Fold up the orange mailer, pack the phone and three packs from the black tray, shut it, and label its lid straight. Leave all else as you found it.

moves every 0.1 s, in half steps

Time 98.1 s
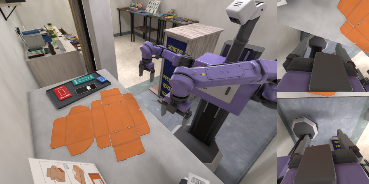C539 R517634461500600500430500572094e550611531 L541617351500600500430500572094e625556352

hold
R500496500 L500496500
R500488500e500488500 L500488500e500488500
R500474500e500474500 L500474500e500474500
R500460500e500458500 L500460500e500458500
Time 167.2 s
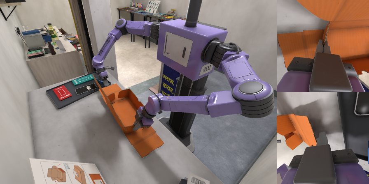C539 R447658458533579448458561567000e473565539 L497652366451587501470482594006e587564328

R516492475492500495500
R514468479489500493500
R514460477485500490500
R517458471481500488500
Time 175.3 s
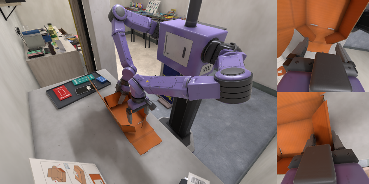C539 R468653422460589476445498584055e473536481 L503638373500600500582500557094e572556334

hold
L498510498500502500500
L496520496
L495528493500504500500
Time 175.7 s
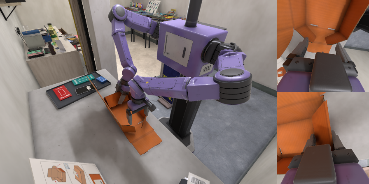C539 R468653422460589476445498584055e473536481 L502640373500600500583500556094e571557334

L495528493500504500500
L495520493
hold
hold
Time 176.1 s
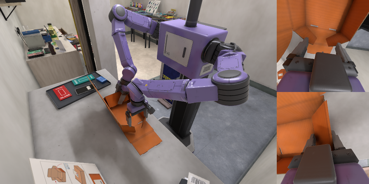C539 R468653422460589476446498584055e473535481 L502642372500600500583500555094e571558334

hold
L500506500498500500497
L500506500
L500506502500500500497
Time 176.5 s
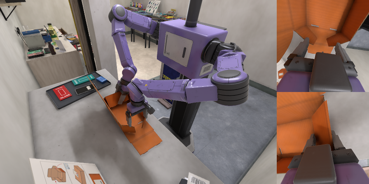C539 R468653422460589476445498584055e473536481 L502643372500600499583501555091e570558334

hold
L502504502502500500497
hold
L502504502500500498497
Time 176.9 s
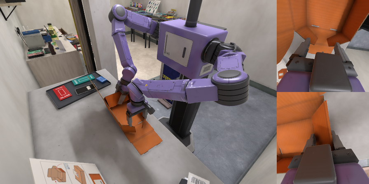C539 R468653422460589476445498584055e473536481 L501643372499600499583501555082e571558334

hold
L502504502500500498497
hold
L502504500502500500497
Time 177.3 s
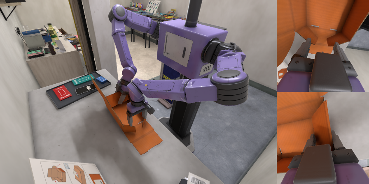C539 R468653422460589476445498584055e473536481 L501643372500600499583501555076e570558334

hold
L502502500502500500497
R500500500 L502502500500500498500
L502502500500500498497
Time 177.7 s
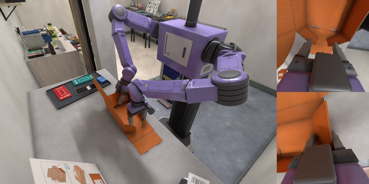C539 R468653422460589476445498584055e473535481 L501643372499600500583501555070e571558334

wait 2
L502504502
L502506502
L502508502
L502510502500500500497
L502512502
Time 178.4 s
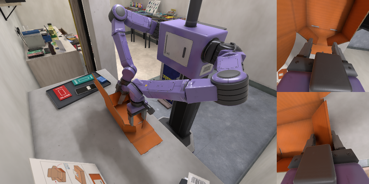C539 R468653422460589476445498584055e473535481 L501643372499600499583501555067e570558334

L502512500
hold
hold
L502512502502500498500
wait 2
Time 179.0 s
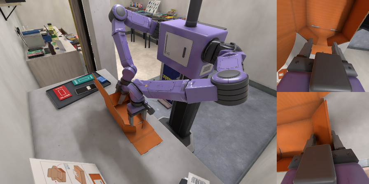C539 R468653422460589476445498584055e473535481 L501643372499600499584501555067e570558334

hold
R494504503502500500496 L504510504e502512498
R489508507504500500500 L506510505
R483512512506500503496
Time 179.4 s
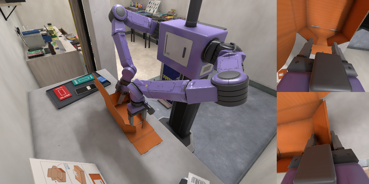C539 R467653423460589477445497584047e473536481 L502643372499600499584501555067e571559334

R478514516508498503500 L506512505
R478512518508498503496
R481510514
R487506509504500502500
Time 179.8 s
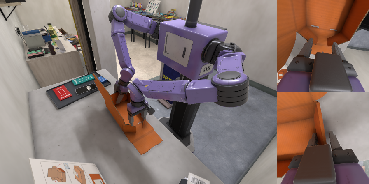C539 R464655425460589480444494583044e472536481 L502643372499600500584501555067e571559334

hold
hold
hold
hold
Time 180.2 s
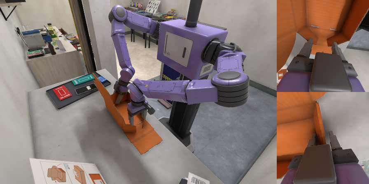C539 R464655426459589480445493583043e472536481 L502643372499600500584501555067e571559334

R493506507513500509496
R491508511525500516500
R491510511525500516496
hold
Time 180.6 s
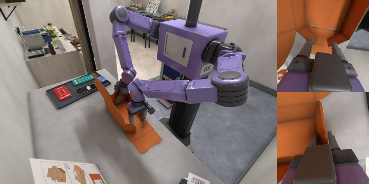C539 R463656427453588489445481582036e475536474 L502643373499600500584501555068e571559334

R493504507508500505496
hold
R495504506502500502496
R496504504
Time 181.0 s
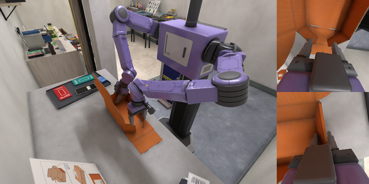C539 R463656427453587489445481581031e476536474 L502643373499600500584501555067e571559334

R498504502500502500496
R498504500496502496500
R500506498493502493496
R500506496491500493500
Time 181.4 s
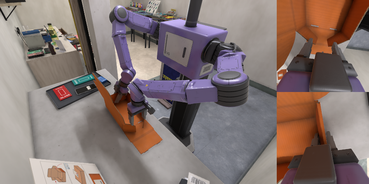C539 R463656427456588486445486582027e474536476 L502643373499600500584501555067e571559334

R500506496494500497496
hold
R500502498502500502496
hold
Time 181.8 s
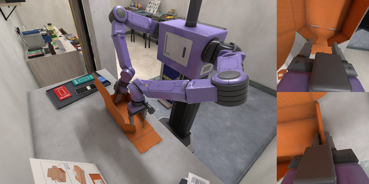C539 R463656427457589483444489582022e473536478 L502643373499600500584501555067e571559334

R500502496502502502496
hold
R500504496504502502496
hold
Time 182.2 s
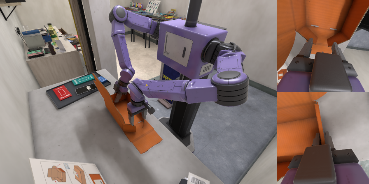C539 R463656427458589482444490583019e473536479 L502643373499600500584501555067e571559334

R500504496504500502496
hold
hold
R503504494506502505496
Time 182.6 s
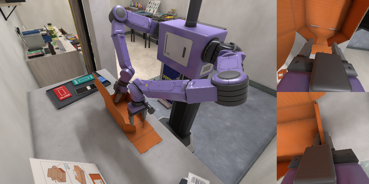C539 R463656427458589482444490582017e473536479 L502643373499600500584501555067e571559334

hold
R503504494504502504496
hold
R503506494506502505506
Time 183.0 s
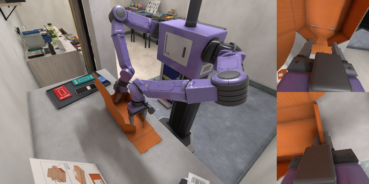C539 R463656427458589482444491582016e473536479 L502643372500600499584501555067e571559334

hold
R503504494506502505506
R503504494506502505509
R499510494506500505500
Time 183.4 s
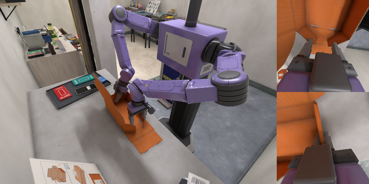C539 R463656427457589483445490583016e473536479 L502643372500600499584501555067e571559334

R496522496508498505500
R494528495508498505509
R494530497511498507500
R494532499513500509509
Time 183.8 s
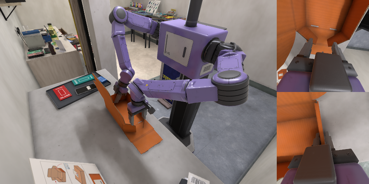C539 R463658427457589483443488581019e473537478 L502643373499600499584501555067e571559334

R492534499513502511500
R492532499511502511509
R492530497509502509509
R494528497507502509509
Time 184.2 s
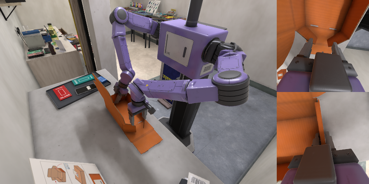C539 R463659428456589486443485581021e474538476 L502643373500600500584500555067e571559334

hold
R492526497505502509509
hold
hold
